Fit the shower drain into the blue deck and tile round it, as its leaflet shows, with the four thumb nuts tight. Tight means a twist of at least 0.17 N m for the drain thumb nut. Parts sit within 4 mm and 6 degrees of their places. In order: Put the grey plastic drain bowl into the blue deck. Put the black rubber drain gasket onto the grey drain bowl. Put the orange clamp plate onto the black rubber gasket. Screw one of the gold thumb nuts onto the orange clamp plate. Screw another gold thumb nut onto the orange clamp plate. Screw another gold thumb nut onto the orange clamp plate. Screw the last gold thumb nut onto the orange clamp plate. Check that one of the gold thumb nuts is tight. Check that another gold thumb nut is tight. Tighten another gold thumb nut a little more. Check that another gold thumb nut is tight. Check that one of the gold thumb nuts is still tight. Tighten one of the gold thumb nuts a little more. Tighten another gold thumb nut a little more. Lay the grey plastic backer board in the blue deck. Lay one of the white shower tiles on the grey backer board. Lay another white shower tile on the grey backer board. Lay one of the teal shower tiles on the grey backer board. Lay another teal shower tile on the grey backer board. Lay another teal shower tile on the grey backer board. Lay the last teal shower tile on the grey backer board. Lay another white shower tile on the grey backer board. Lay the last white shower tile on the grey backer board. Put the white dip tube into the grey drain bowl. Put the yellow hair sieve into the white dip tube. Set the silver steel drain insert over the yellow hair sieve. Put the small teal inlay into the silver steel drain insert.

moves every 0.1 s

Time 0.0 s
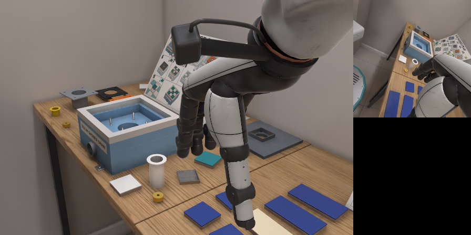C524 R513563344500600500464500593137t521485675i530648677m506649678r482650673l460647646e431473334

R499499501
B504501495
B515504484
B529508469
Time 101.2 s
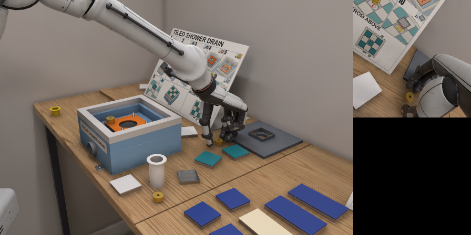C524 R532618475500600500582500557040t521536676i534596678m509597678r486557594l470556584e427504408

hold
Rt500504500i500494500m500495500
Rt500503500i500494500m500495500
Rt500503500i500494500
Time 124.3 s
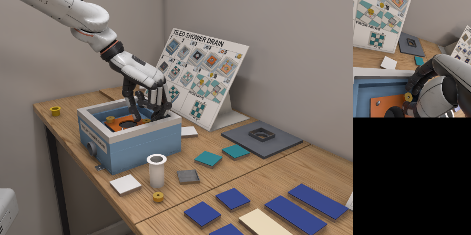C524 R479597467498600498600502505027t521543677i534590678m509592679r486557594l470556584e387486391

R500498499502476499500m500498499
R500498499501480499500
R499499499501482500500
R500499499501481500500
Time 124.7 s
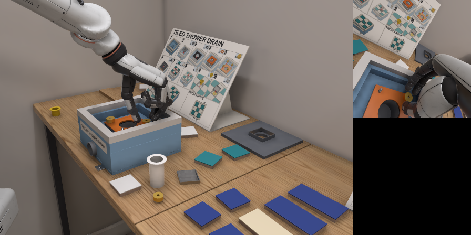C524 R478597467499600499593502538026t521543677i534590678m509591678r486557594l470556584e384485386

R500499499501482500500
R500499499501483500500
R500500499501484500500
R501500500501484500500
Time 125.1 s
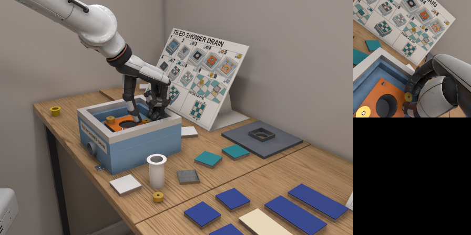C524 R478596467499600499580501560025t521543677i534590678m509589678r486557594l470556584e383485385

R500500500501484500500m500502501
R500500500501484500500
R500500500501485501500m500504501
R500500500500483501500
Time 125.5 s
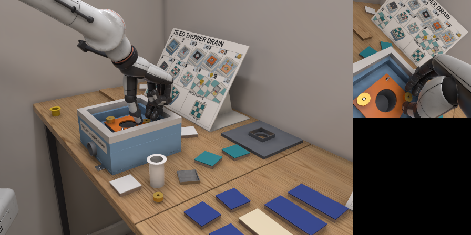C524 R478596467500600499563501577025t521543677i534590678m509588678r486557594l470556584e385485386

R501500500500480501500m500505501
R501500500501478501500
R500500501501477501500
R500500501500477501500m500504501
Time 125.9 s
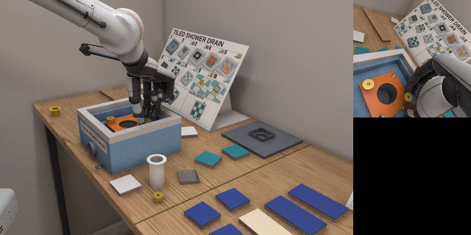C524 R479596467500600500536500593026t521543677i534590678m509591678r486557594l470556584e391486389

R500500500500473501500
R500501499500466501500
R500501499500460501500m500498500
R500500500500455502500
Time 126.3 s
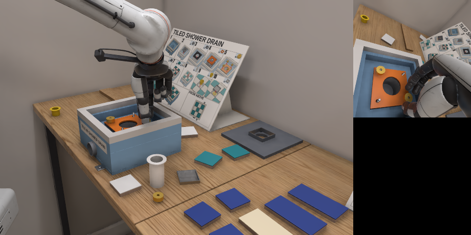C524 R479596467501600500486500599027t521543677i534590678m509593679r486557594l470556584e403489394

R500500500500451502500
R501502499499449502500
R501505499499449502500
R501506499498460502500t500505500i500495500m500494499
